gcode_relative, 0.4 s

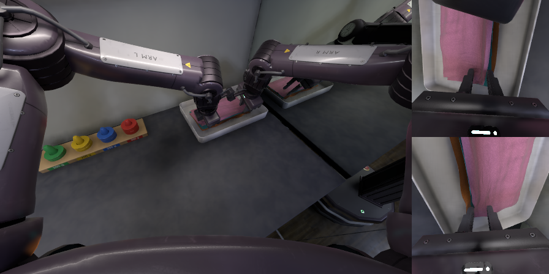R 654 -171 40, 39 -2 -92, 83 45 34, 26. L 567 -7 41, 40 -2 -92, -83 -44 -35, 26. Base. Head 0 52. Camera 132 -1 492, 61 0 -79, 0 -100 0

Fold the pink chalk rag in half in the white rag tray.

T1 G91 G1 X-3.6 Y-1.3 Z13.3 A-0.4 B0.5 C0.0 S26.1
T2 G91 G1 X-3.7 Y-1.5 Z13.7 A-0.5 B0.7 C0.0 S26.1
